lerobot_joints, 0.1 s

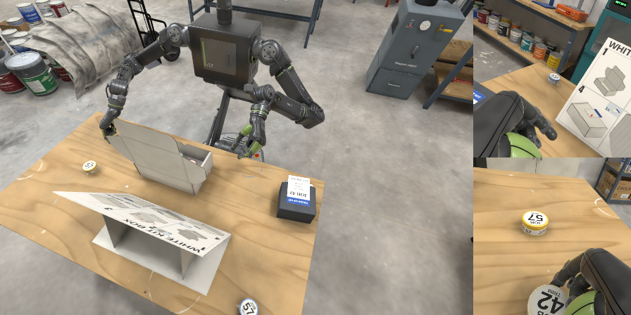R joints 25 58 -26 112 38 -67 75, 519 -314 20, 21 35 -91, 85 -52 -1, 28, tips 15 16 124, 16 74 125, 6 43 64, -10 41 58, -21 40 52. L joints 27 49 -16 133 23 -83 111, 512 252 181, 65 -50 -57, -62 -79 -1, 15, tips 15 -26 125, 15 -68 126, 7 -44 74, -10 -40 66, -22 -39 59. Torso joints 336. Base. Camera 974 425 767, -58 -22 -78, -37 93 1
{"right_j1.pos": 24.7, "right_j2.pos": 57.5, "right_j3.pos": -26.4, "right_j4.pos": 111.8, "right_j5.pos": 37.6, "right_j6.pos": -67.5, "right_j7.pos": 75.1, "right_grip.pos": 29, "right_thumb_x.pos": 14.9, "right_thumb_y.pos": 16.1, "right_thumb_z.pos": 124.4, "right_index_x.pos": 16.1, "right_index_y.pos": 74.2, "right_index_z.pos": 125.4, "right_middle_x.pos": 6.3, "right_middle_y.pos": 43.3, "right_middle_z.pos": 64.0, "right_ring_x.pos": -9.6, "right_ring_y.pos": 40.6, "right_ring_z.pos": 57.6, "right_little_x.pos": -21.3, "right_little_y.pos": 40.3, "right_little_z.pos": 52.0, "left_j1.pos": 27.4, "left_j2.pos": 49.2, "left_j3.pos": -16.2, "left_j4.pos": 133.3, "left_j5.pos": 22.7, "left_j6.pos": -83.2, "left_j7.pos": 110.8, "left_grip.pos": 16, "left_thumb_x.pos": 14.8, "left_thumb_y.pos": -25.5, "left_thumb_z.pos": 124.8, "left_index_x.pos": 14.6, "left_index_y.pos": -67.9, "left_index_z.pos": 125.9, "left_middle_x.pos": 6.7, "left_middle_y.pos": -43.6, "left_middle_z.pos": 74.2, "left_ring_x.pos": -10.2, "left_ring_y.pos": -39.8, "left_ring_z.pos": 66.0, "left_little_x.pos": -21.7, "left_little_y.pos": -39.5, "left_little_z.pos": 59.3, "t1.pos": 336.1, "forward.pos": 0.0, "left.pos": 0.0, "turn_left.pos": 0.0}

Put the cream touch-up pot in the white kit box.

{"right_j1.pos": 25.7, "right_j2.pos": 57.8, "right_j3.pos": -26.0, "right_j4.pos": 112.5, "right_j5.pos": 38.6, "right_j6.pos": -68.8, "right_j7.pos": 75.0, "right_grip.pos": 14, "right_thumb_x.pos": 17.9, "right_thumb_y.pos": 46.1, "right_thumb_z.pos": 117.3, "right_index_x.pos": 18.9, "right_index_y.pos": 45.6, "right_index_z.pos": 117.1, "right_middle_x.pos": 6.3, "right_middle_y.pos": 44.3, "right_middle_z.pos": 63.0, "right_ring_x.pos": -9.7, "right_ring_y.pos": 40.9, "right_ring_z.pos": 57.3, "right_little_x.pos": -21.0, "right_little_y.pos": 40.4, "right_little_z.pos": 51.7, "left_j1.pos": 27.4, "left_j2.pos": 49.2, "left_j3.pos": -16.2, "left_j4.pos": 133.3, "left_j5.pos": 22.7, "left_j6.pos": -83.1, "left_j7.pos": 110.8, "left_grip.pos": 16, "left_thumb_x.pos": 14.5, "left_thumb_y.pos": -24.8, "left_thumb_z.pos": 124.9, "left_index_x.pos": 14.2, "left_index_y.pos": -67.5, "left_index_z.pos": 126.0, "left_middle_x.pos": 6.7, "left_middle_y.pos": -43.6, "left_middle_z.pos": 74.3, "left_ring_x.pos": -10.3, "left_ring_y.pos": -39.9, "left_ring_z.pos": 66.1, "left_little_x.pos": -21.4, "left_little_y.pos": -39.5, "left_little_z.pos": 59.5, "t1.pos": 336.1, "forward.pos": 0.1, "left.pos": 0.1, "turn_left.pos": 0.0}
